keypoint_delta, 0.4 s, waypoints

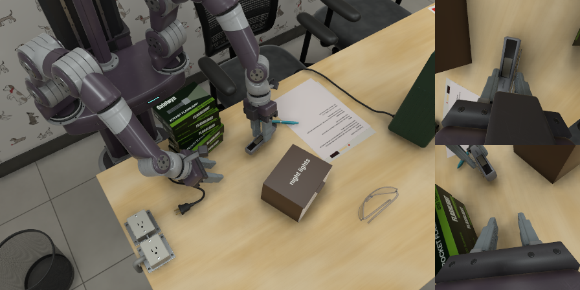R -38 913 528, 64 71 30, 42 0 -91, 41. L 111 911 658, 10 94 -32, -68 30 67, 34. Camera 954, -3 83 56, 100 3 0

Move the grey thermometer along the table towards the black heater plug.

R500500500 L452508442492499501467502493
